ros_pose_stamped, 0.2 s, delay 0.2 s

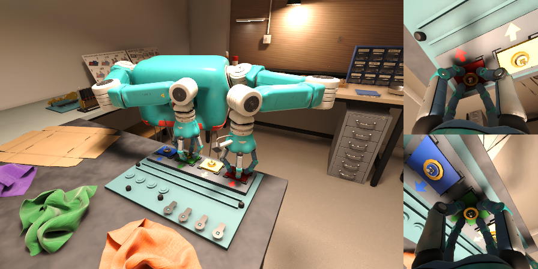R 395 126 849, -1 0 -100, 16 99 -1, 33, tips 0 -23 123, 23 0 123, 0 23 123, -24 0 123. L 447 299 846, 1 -1 -100, 7 -100 1, 32, tips 0 23 123, 23 0 123, 0 -23 123, -23 0 123. Base. Camera 955 319 1221, -86 -22 -46, -23 97 -3
right_pose: {position: {x: 0.3952, y: 0.1262, z: 0.8490}, orientation: {x: -0.078, y: -0.997, z: 0.002, w: 0.002}}
right_gripper: {position: 0.0330}
right_thumb: {thumb_x: 0.0000, thumb_y: -0.0233, thumb_z: 0.1232}
right_index: {index_x: 0.0234, index_y: 0.0000, index_z: 0.1233}
right_middle: {middle_x: 0.0000, middle_y: 0.0231, middle_z: 0.1233}
right_ring: {ring_x: -0.0237, ring_y: 0.0000, ring_z: 0.1230}
left_pose: {position: {x: 0.4472, y: 0.2987, z: 0.8463}, orientation: {x: 0.999, y: 0.038, z: 0.007, w: 0.005}}
left_gripper: {position: 0.0323}
left_thumb: {thumb_x: 0.0000, thumb_y: 0.0227, thumb_z: 0.1234}
left_index: {index_x: 0.0227, index_y: 0.0000, index_z: 0.1234}
left_middle: {middle_x: 0.0000, middle_y: -0.0229, middle_z: 0.1234}
left_ring: {ring_x: -0.0230, ring_y: 0.0000, ring_z: 0.1231}
base: {forward: 0.0000, left: 0.0000, turn_left: 0.000}

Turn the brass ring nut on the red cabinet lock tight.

right_pose: {position: {x: 0.3951, y: 0.1260, z: 0.8484}, orientation: {x: 0.362, y: -0.932, z: 0.003, w: 0.001}}
right_gripper: {position: 0.0333}
right_thumb: {thumb_x: 0.0000, thumb_y: -0.0236, thumb_z: 0.1235}
right_index: {index_x: 0.0228, index_y: 0.0000, index_z: 0.1233}
right_middle: {middle_x: 0.0000, middle_y: 0.0230, middle_z: 0.1233}
right_ring: {ring_x: -0.0236, ring_y: 0.0000, ring_z: 0.1229}
left_pose: {position: {x: 0.4467, y: 0.2990, z: 0.8464}, orientation: {x: 0.883, y: 0.470, z: 0.005, w: 0.008}}
left_gripper: {position: 0.0324}
left_thumb: {thumb_x: 0.0000, thumb_y: 0.0228, thumb_z: 0.1234}
left_index: {index_x: 0.0228, index_y: 0.0000, index_z: 0.1233}
left_middle: {middle_x: 0.0000, middle_y: -0.0223, middle_z: 0.1237}
left_ring: {ring_x: -0.0231, ring_y: 0.0000, ring_z: 0.1230}
base: {forward: -0.0001, left: 0.0000, turn_left: 0.000}
